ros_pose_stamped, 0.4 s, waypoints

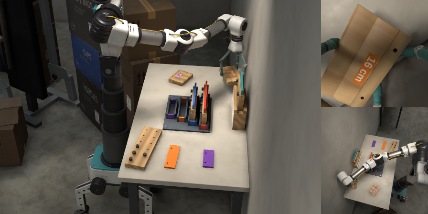R 646 180 72, 0 0 -100, 95 32 0, 94, tips 0 -69 199, 38 28 199, -36 27 199. Base. Camera 524 -2069 1381, -10 82 -57, 99 13 0
pose: {position: {x: 0.6462, y: 0.1801, z: 0.0720}, orientation: {x: 0.584, y: 0.812, z: 0.000, w: 0.002}}
gripper: {position: 0.0945}
thumb: {thumb_x: 0.0000, thumb_y: -0.0686, thumb_z: 0.1989}
index: {index_x: 0.0377, index_y: 0.0281, index_z: 0.1993}
middle: {middle_x: -0.0362, middle_y: 0.0274, middle_z: 0.1988}
base: {forward: 0.0000, left: 0.0000, turn_left: 0.000}

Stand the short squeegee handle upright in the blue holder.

pose: {position: {x: 0.6459, y: 0.1801, z: 0.1525}, orientation: {x: 0.584, y: 0.812, z: 0.000, w: 0.001}}
gripper: {position: 0.0800}
thumb: {thumb_x: 0.0000, thumb_y: -0.0509, thumb_z: 0.1992}
index: {index_x: 0.0288, index_y: 0.0172, index_z: 0.1981}
middle: {middle_x: -0.0287, middle_y: 0.0168, middle_z: 0.1974}
base: {forward: -0.0001, left: 0.0000, turn_left: 0.000}
